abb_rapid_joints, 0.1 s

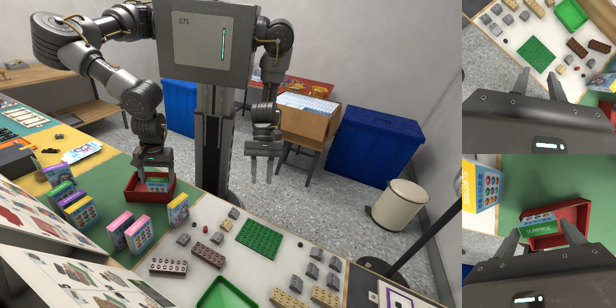R joints 87 4 -117 98 -64 -6 -11, 450 -52 95, 0 0 -100, 23 -97 0, 82. L joints -6 2 5 140 -20 -99 -151, 423 287 158, 57 13 -81, 23 -97 0, 36. Torso joints 813. Base. Camera 935 256 592, -81 -11 -57, -20 98 8
T_ROB_R: MoveAbsJ [87.3,4.2,-116.7,97.7,-63.6,-6.2,-10.6], vmax, fine, tool0;
T_ROB_R: g_MoveTo 82.2;
T_ROB_L: MoveAbsJ [-6.0,1.8,4.7,139.9,-20.5,-99.1,-150.9], vmax, fine, tool0;
T_ROB_L: g_MoveTo 36.3;
Set_torso [812.9];
Set_base [0.0,0.0,0.0];

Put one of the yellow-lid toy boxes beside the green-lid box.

T_ROB_R: MoveAbsJ [89.5,3.8,-114.5,98.2,-65.7,-3.9,-7.1], vmax, fine, tool0;
T_ROB_L: MoveAbsJ [-6.0,1.8,4.8,139.9,-20.4,-99.1,-151.1], vmax, fine, tool0;
